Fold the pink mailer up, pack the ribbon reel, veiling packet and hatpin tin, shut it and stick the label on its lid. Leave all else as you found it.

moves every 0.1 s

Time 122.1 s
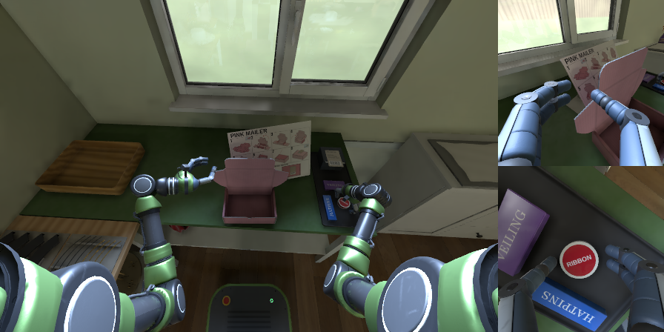C552 R618709360518598511557499418068t500457646i512541646m488544646e569656268 L460647369557520580578516440030t500524645i512477647m488477647e442659258 E500552

Rt500512499i500488500m500488500
Rt500505500i500495500m500488501
Rt500505500i500495500
Rt500499500i500501500m500495500
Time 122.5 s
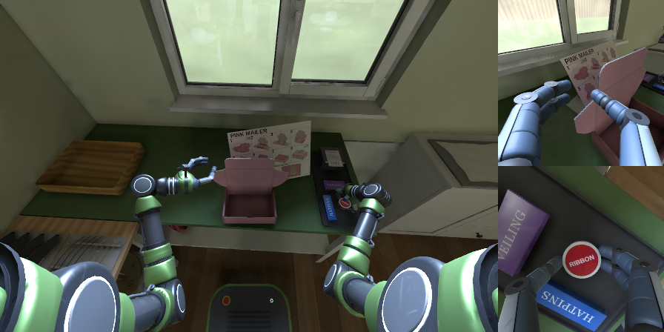C552 R618709360518598511557499418052t500465646i512534647m488534647e569656269 L460647369557520580578516440030t500524645i512477647m488477647e442659258 E500552

Rt500503500i500498500m500499500
Rt500508498i500494499m500495499
Rt500514497i500490498m500491498
R499500499t500514497i500489498m500489498
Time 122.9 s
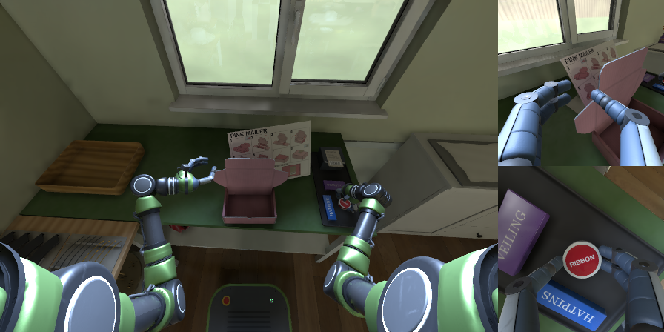C552 R618709360518598511557499418050t500467645i512533647m488534646e569656269 L460647369557520580578516440030t500524645i512477647m488477647e442659258 E500552

R499499499i500488498m500488498
R499493499
R499485499
R499472499
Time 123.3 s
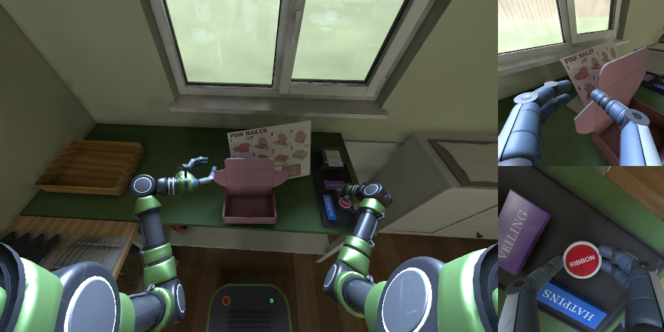C552 R617707360517598512557500418049t500468645i512533647m488533646e569656268 L460647369557520580578516440030t500524645i512477647m488477647e441659258 E500552

R500457499
R500456499
R500468499
hold
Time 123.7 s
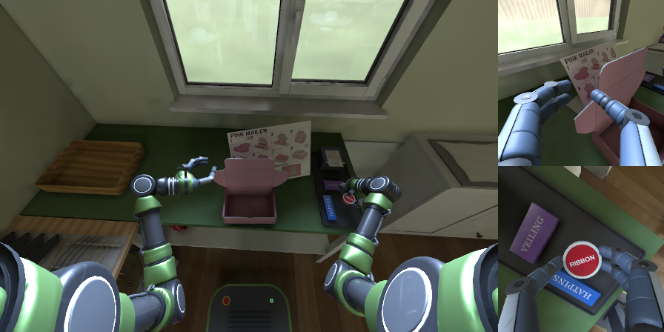C552 R617695360517598512557500418049t500468645i512533647m488533646e569656269 L460647369557520580578516440030t500524645i512477647m488477647e442659258 E500552

hold
hold
hold
R477497498500495500500
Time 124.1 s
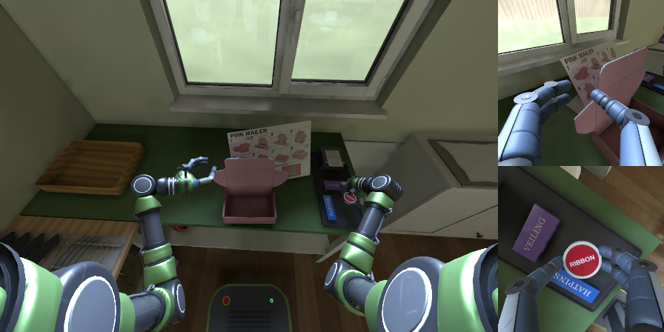C552 R617694360517598512557500418049t500468645i512533647m488533646e570656269 L460647369557520580578516440030t500524645i512477647m488477647e441659258 E500552

R455495497500490500500
R436494495500486501500
R430493494499484501500
R429492494499483501500
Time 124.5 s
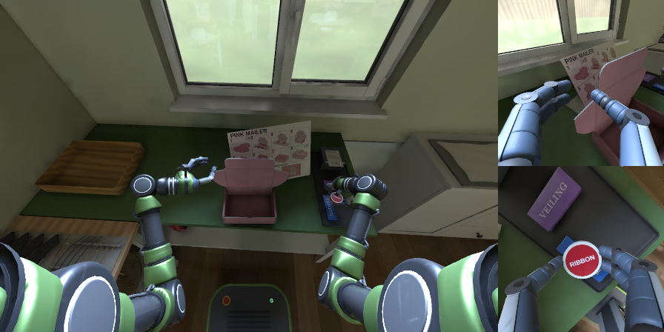C552 R598692359515598514569500428049t500468645i512533647m488533646e564657265 L460647369557520580578516440030t500524645i512477647m488477647e442659258 E500552

R429492494499483501500
R429492494500483501500
R429493494500483501500
R429493494500483501500
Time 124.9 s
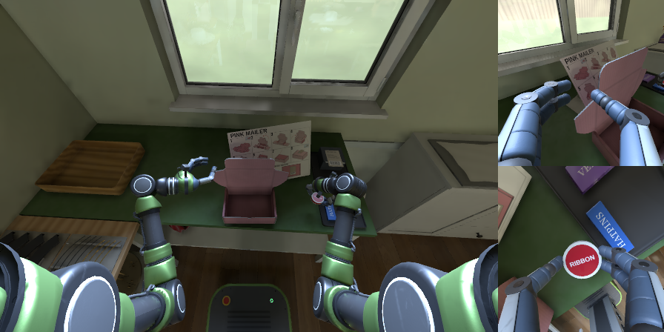C552 R578690358512598516580499440049t500468645i512533647m488533646e559659259 L460647369557520580578516440030t500524645i512477647m488477647e442659258 E500552

R429493493500484501500
R429492493500484501500
R429493492500484501500
R429494493500484500500
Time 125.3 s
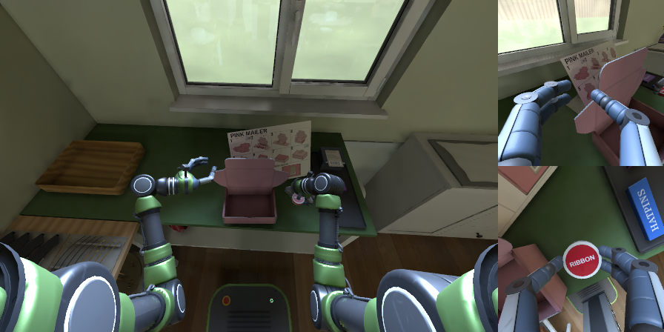C552 R553688356509598518590499457049t500468645i512533647m488533646e556659256 L460647369557520580578516440030t500524645i512477647m488477647e442659258 E500552

R429495492500484500500
R429496492500485500500
R429498491501485501500
R429502491501485501500
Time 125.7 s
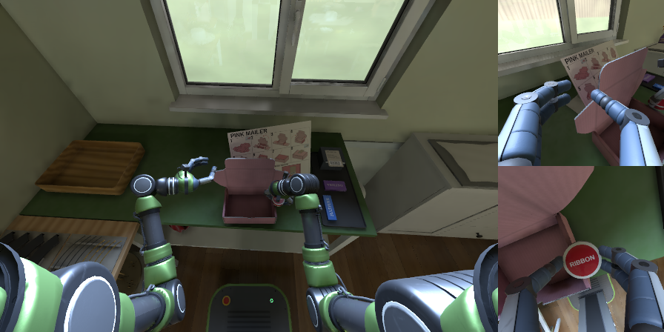C552 R532687354507598519596499471049t500468645i512533647m488533646e555659256 L460647369557520580578516440030t500524645i512477647m488477647e442659258 E500552

R430506490501485501500
R430509490500485501500
R431512490500486501500
R431515489500486501500
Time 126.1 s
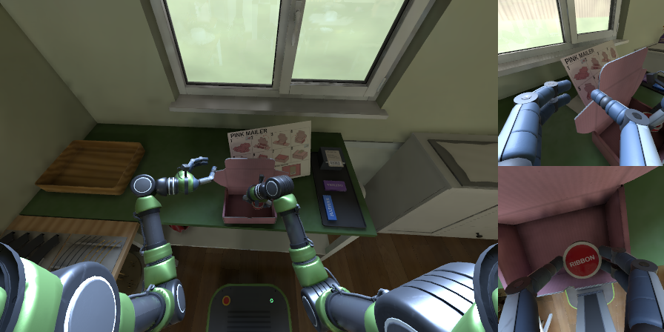C552 R507690350503598520599499489049t500468645i512533647m488533646e552659259 L460647369557520580578516440030t500524645i512477647m488477647e442659258 E500552

R435518490501487501500
R453527492501490501500
R474536495
R491539497
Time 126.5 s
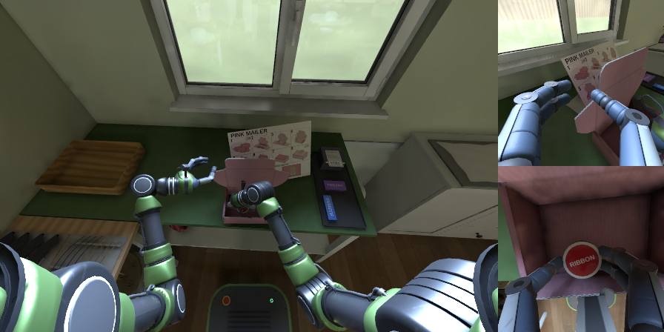C552 R493697348501598521600499499049t500468645i512533647m488533646e549658261 L460647369557520580578516440030t500524645i512477647m488477647e442659258 E500552

R499535499
R501527499
R501519499
R501512499
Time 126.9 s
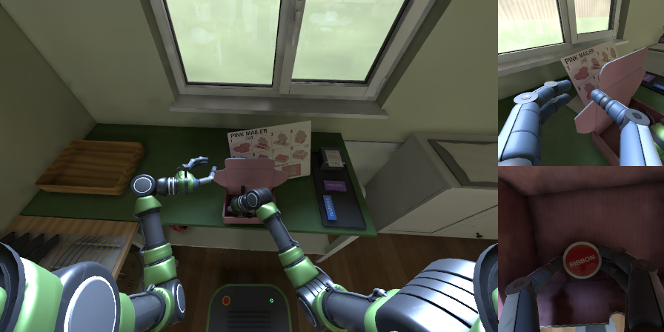C552 R492708348500598521600500500049t500468645i512533647m488533646e550658260 L460647369557520580578516440030t500524645i512477647m488477647e442659258 E500552

R501507499
hold
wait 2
R501499499t500509498i500491498m500492499
R501497499t500503500i500497500m500497500
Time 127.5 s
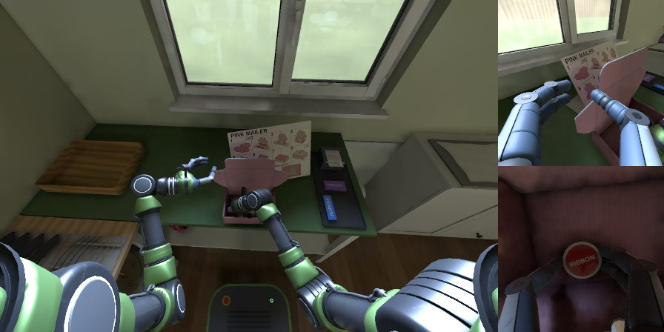C552 R492709348500598521600500500049t500467645i512533647m488533646e550658260 L460647369557520580578516440030t500524645i512477647m488477647e442659258 E500552

R501495499t500499500i500501500m500501500
R500491500t500498500i500502500m500502500
R500480500t500497500i500503500m500503500
R500468500t500496500i500504500m500504500
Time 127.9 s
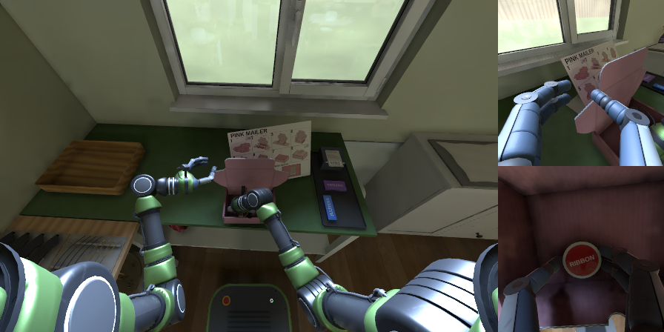C552 R492707348500598521600500500054t500465645i512535647m488535646e550658260 L460647369557520580578516440030t500524645i512477647m488477647e442659258 E500552

R500454499t500488500i500511500m500512500
R504447500500501500500t500487500i500512500
R522456504499508500500
R543472509499515500500m500504500
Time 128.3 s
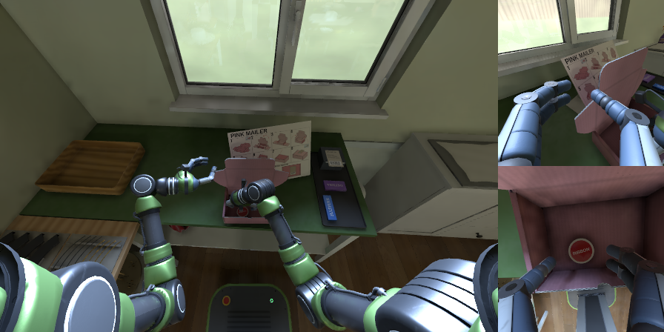C552 R494692349500598521600500498077t500452645i512546647m488546647e549658262 L460647369557520580578516440030t500524645i512477647m488477647e442659258 E500552

R561486512498521500500
R568492513499523501500
R571495512499524501500
R571496511500524500500
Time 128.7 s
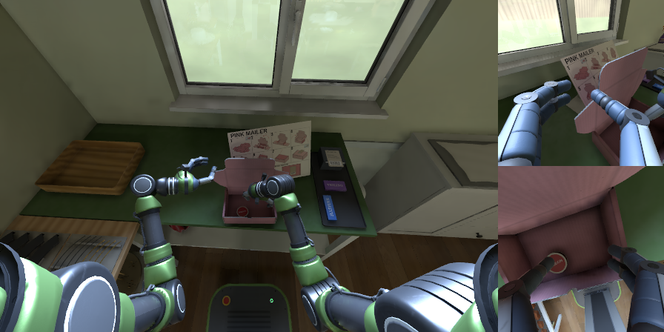C552 R511688352504598519597501478080t500451645i512548647m488548647e553659259 L460647369557520579578516440030t500524645i512477647m488477647e442659258 E500552

R571498509500525500500
R571499508500525500500
R571502507500526500500
R571503508501525499500
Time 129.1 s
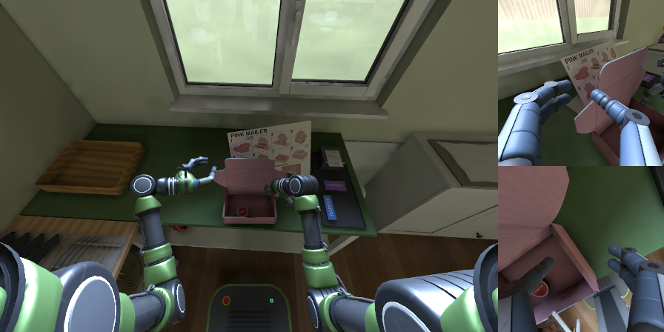C552 R537688356508598517586502449080t500451645i512548647m488548647e555659256 L460647369557520579578516440030t500524645i512477647m488477647e442659258 E500552

R569505509501525499500
R568506511500525499500
R565507516500526499500
R563507520500526499500
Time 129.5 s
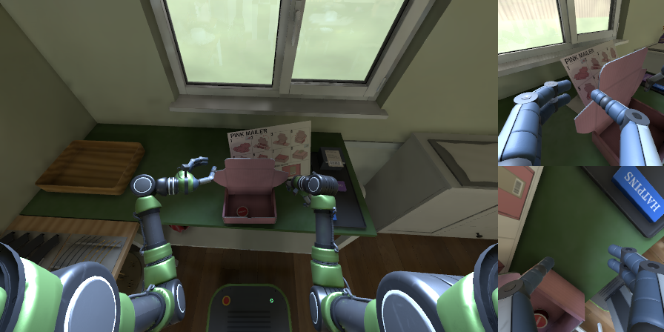C552 R556690359512598514571502429080t500451645i512548647m488548647e556659257 L460647369557520580578516440030t500524645i512477647m488477647e442659258 E500552

R561507524500526498500
R560507526500525498500
R558507527500525498500
R558508528500525499500
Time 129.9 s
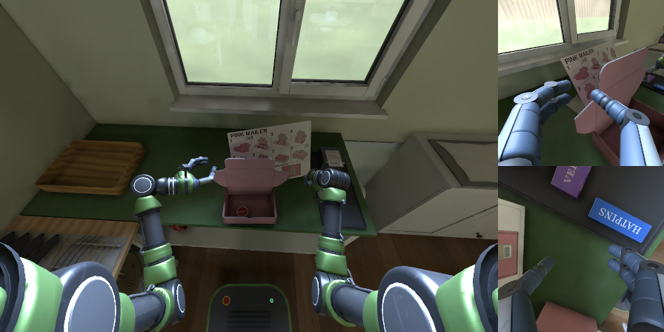C552 R578693368517598509545500411080t500451645i512548647m488548647e559658265 L460647369557520580578516440030t500524645i512477647m488477647e442659258 E500552

R557508529500525499500
R557508529500525499500
R557507529500525498500
R556507529501525498500
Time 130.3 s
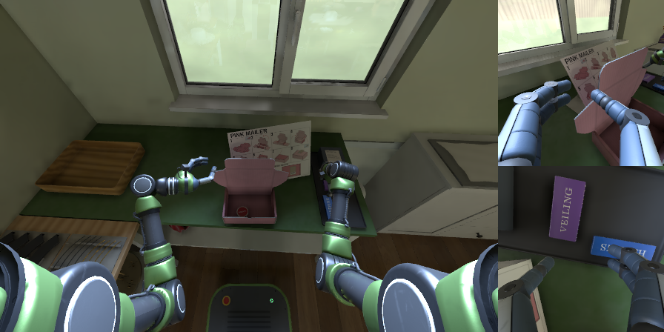C552 R597695377519598503518500402080t500451645i512548647m488548647e564655277 L460647369557520580578516440030t500524645i512477647m488477647e442659258 E500552

R550506526501522499500
R542505521501519499500
R527502513
R514500506
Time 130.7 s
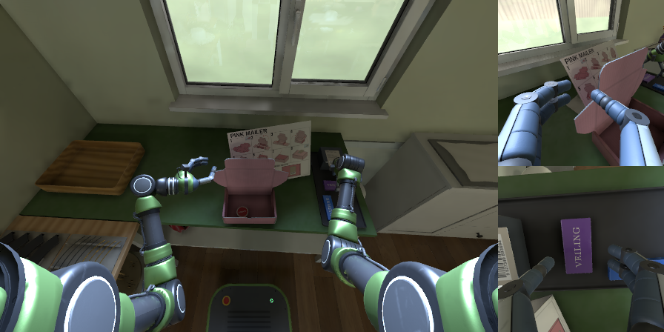C552 R611698385520598499496500400080t500451645i512548647m488548647e569650286 L460647369557520580578516440030t500524645i512477647m488477647e441659257 E500552

R504499502500502499500
hold
hold
hold
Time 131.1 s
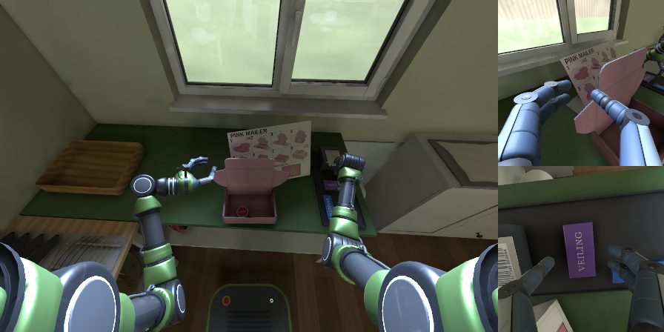C552 R612697385521598499494500400080t500451645i512548647m488548647e570650288 L460647369557520580578516440030t500524645i512477647m488477647e442659257 E500552

R500505495t500503500i500499500m500499500
R501512492t500507500i500496500m500495500
R501518491t500503500i500499500m500498500
R501520493t500499500i500499500
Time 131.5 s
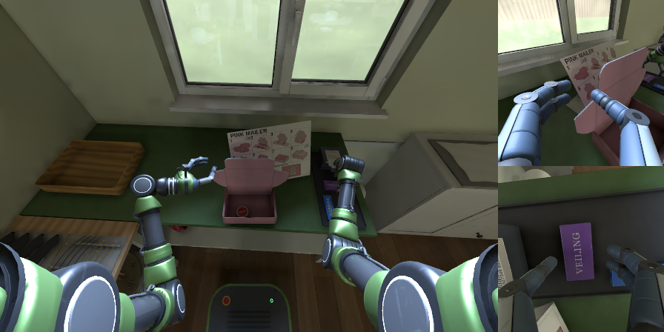C552 R612700384521598499494500400073t500455645i512546647m488545647e569650286 L460647369557520580578516440030t500524645i512477647m488477647e442659257 E500552

R500519497m500501500
R500517501t500498500
R500515503
R500512502
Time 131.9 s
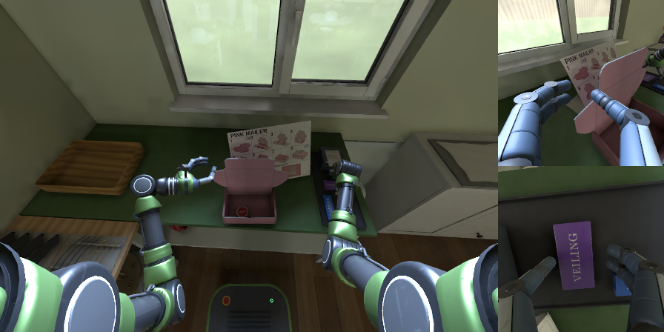C552 R613707384521598498494500400076t500453645i512546647m488546647e569650286 L460647369557520580578516440030t500524645i512477647m488477647e442659257 E500552

R500508501
R500505500
hold
hold
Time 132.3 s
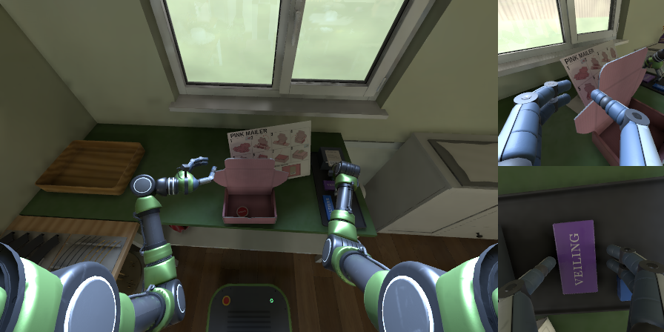C552 R613709384521598499494500400076t500453645i512546647m488546647e570650287 L460647369557520580578516440030t500524645i512477647m488477647e442659257 E500552

hold
Rt500504500i500496500m500496500
R499501500t500512500i500488500m500488500
R499499500t500512500
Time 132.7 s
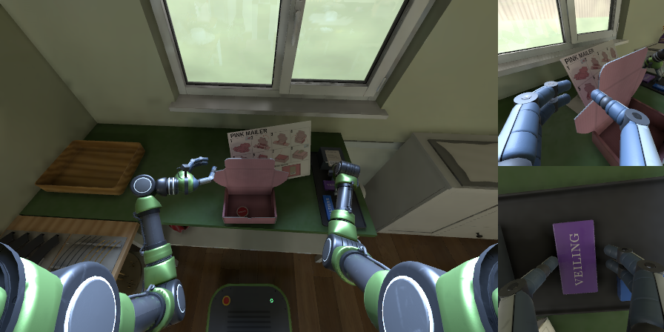C552 R613709385521598498494499400070t500457645i512542647m488545646e570650287 L460647369557520580578516440030t500524645i512477647m488477647e442659258 E500552

R500497500t500512500i500488500m500488500
R500490498501501500500t500505500i500495500m500488500
R500480495t500501500i500499500m500500501
R500464494t500506499i500496499m500499500
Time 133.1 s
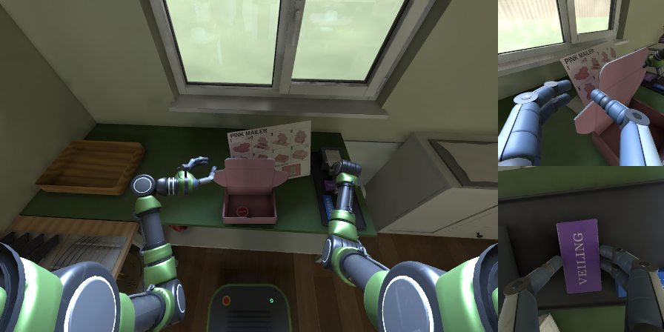C552 R612705384521598499494500400054t500464646i512535647m488535647e569650286 L460647369557520580578516440030t500524645i512477647m488477647e441659257 E500552

R500454494t500511497i500492498m500495498
R500461496t500514497i500489498m500491498
R500476498
Rt500513498i500487498m500490499
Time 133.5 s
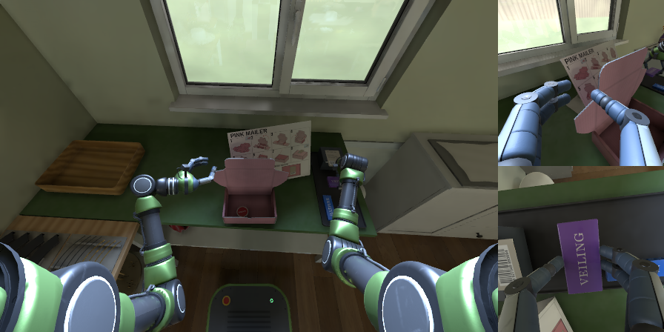C552 R613694383521598499493500400051t500467645i512534647m488535646e569651286 L460647369557520580578516440030t500524645i512477647m488477647e442659257 E500552

hold
hold
R499499499
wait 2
R499499499
hold
R499499499
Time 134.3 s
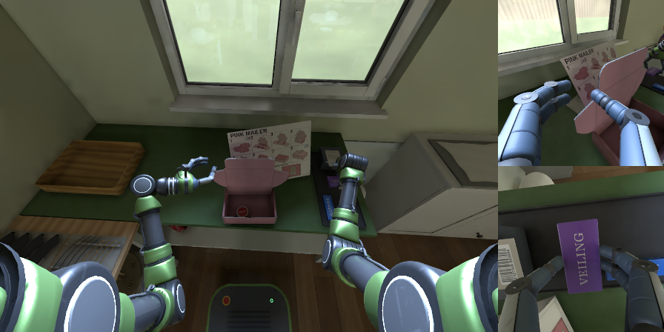C552 R612694383521598499493500400050t500467645i512534647m488534647e569650286 L460647369557520580578516440030t500524645i512477647m488477647e442659257 E500552

hold
hold
R483497492500492500500
R467495484500484500500
R453494478500478500500
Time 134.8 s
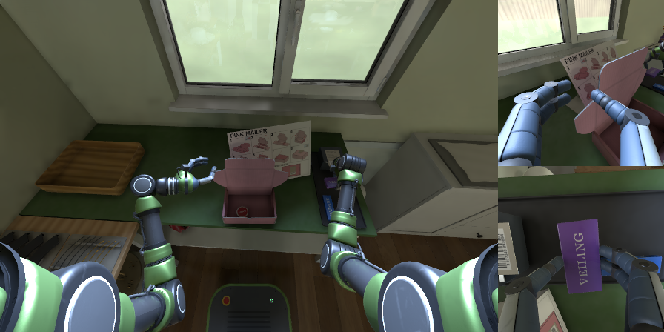C552 R607693380521598501503500400050t500467645i512534647m488534647e568652283 L460647369557520580578516440030t500524645i512477647m488477647e441659257 E500552

R448494476500476500500
R447493475500476500500
R447494475500476500500
R447494475500476500500
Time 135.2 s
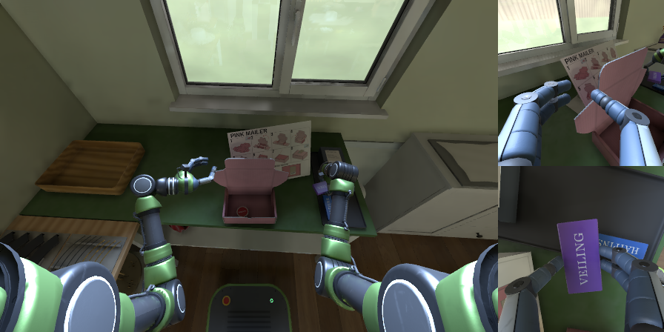C552 R590692373521598507529500404050t500467645i512534647m488534647e562656273 L460647369557520580578516440030t500524645i512477647m488477647e442659258 E500552

R447494475500476500500
R447494475500476500500
R447494475499476500500
R447494476499476500500
